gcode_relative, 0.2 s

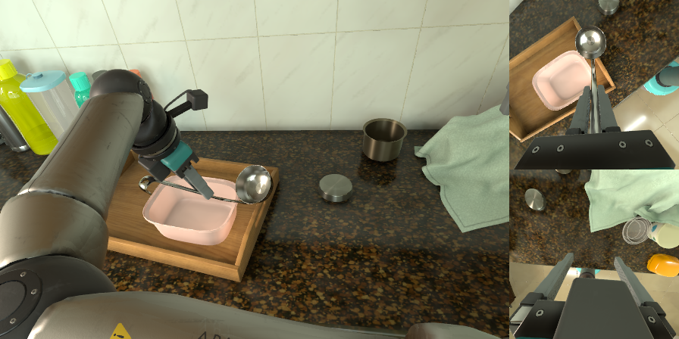R 461 -26 314, 0 0 -100, 0 -100 0, 80. L 370 499 212, 28 -17 -95, -59 -81 -3, 14. Camera -19 311 609, 73 17 -66, 14 -99 -10

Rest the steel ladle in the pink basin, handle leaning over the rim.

T2 G91 G1 X-6.1 Y36.8 Z4.2 A-0.2 B0.2 C10.6 S7.6
